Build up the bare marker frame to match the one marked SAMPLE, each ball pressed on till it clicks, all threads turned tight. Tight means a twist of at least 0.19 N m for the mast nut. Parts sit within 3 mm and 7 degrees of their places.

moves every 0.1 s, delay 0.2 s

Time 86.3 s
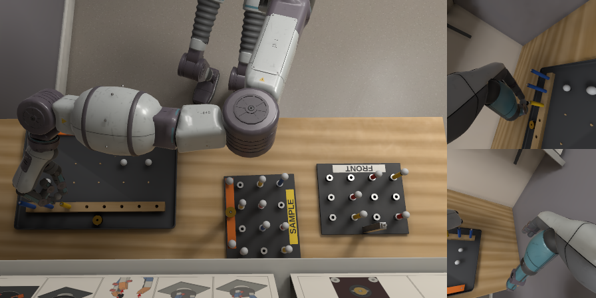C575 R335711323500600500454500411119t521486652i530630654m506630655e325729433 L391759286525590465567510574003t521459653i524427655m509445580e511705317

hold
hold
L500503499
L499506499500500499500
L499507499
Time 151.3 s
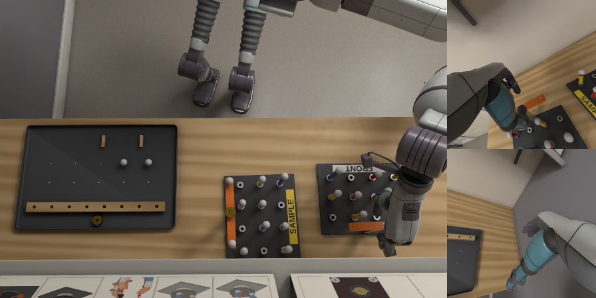C575 R335711323500600500454500411119t521486652i530630654m506630655e325728433 L585742269498600499493501600019t524470634i525414635m509446593e653723382

L443500502500513500500e484492473
L443500502500514500500e482491472
L442499502500515500500e482492472
L442501502501515500500e480492471
L442500502500516501500
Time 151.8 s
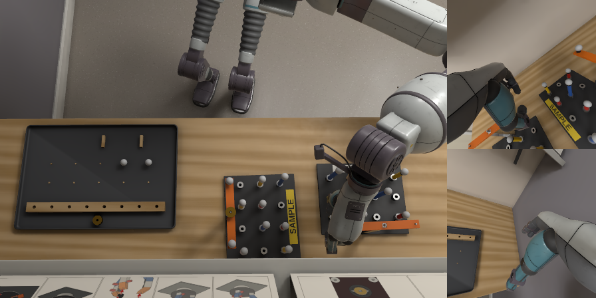C575 R335711323500600500454500411119t521486652i530630654m506630655e325728433 L556742269499600499514501599019t524470634i525415635m509446593e646719368

L443501502500516501500
L443502502500517500500
L443501502500518500500e473494471
L443502502500518501500e471494471
L443501502500518501500e470494472
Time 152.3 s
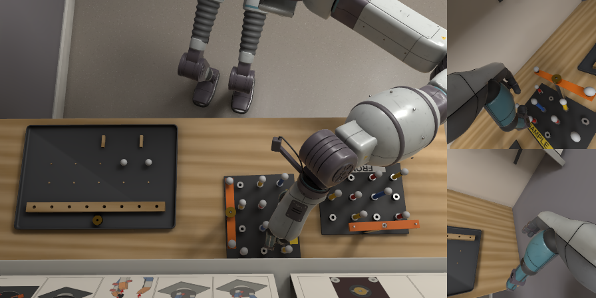C575 R335711323500600500454500411119t521486652i530630654m506630655e325728433 L526743270500600500541500591019t524470634i525415635m509446593e634716352

L442502502500518501500
L443503501500518501500
L443505501500518501500e464499472
L443504501500517501500
L442504502499517500500
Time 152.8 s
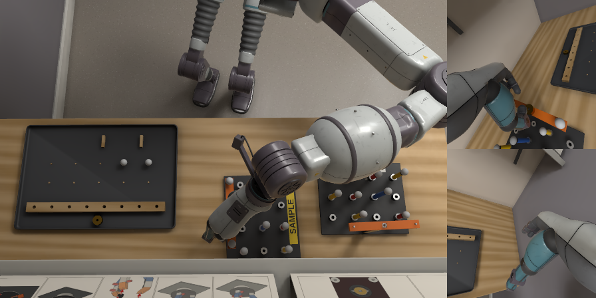C575 R335711323500600500454500411119t521486652i530630654m506630655e325728433 L496744271500600501568500573019t524470634i525415635m509446593e617714337

L442504502499517500500e455502474
L443506502500517501500e456502477
L443507502500516501500e455503479
L444509502500516501500e452505480
L443509502499515501500e451507482
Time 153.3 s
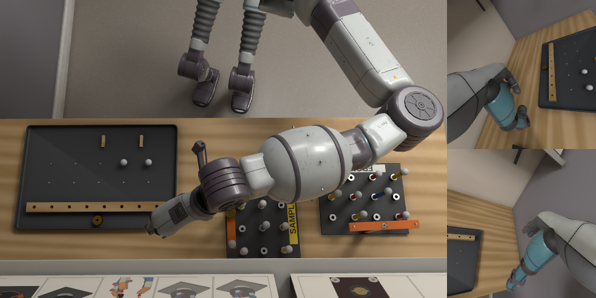C575 R335711323500600500454500411119t521486652i530630654m506630655e325728433 L467746272500600500587499549019t524470634i525415635m509446593e595714323

L443510502499514500500e449508484
L444513502499513500500e447507486
L445515502500512500500e448508489
L446517502500511501500e450509492
L448523502499509501500
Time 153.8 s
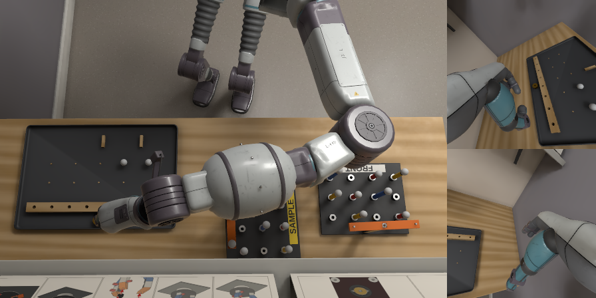C575 R335711323500600500454500411119t521486652i530630654m506630655e325729433 L438752273501600500597499524019t524470634i525415635m509446593e569717313

L452528501499507501500
L464537501499505500500
L477543501499503500500e479521499
L490540500e494519500
L498530500e501515500
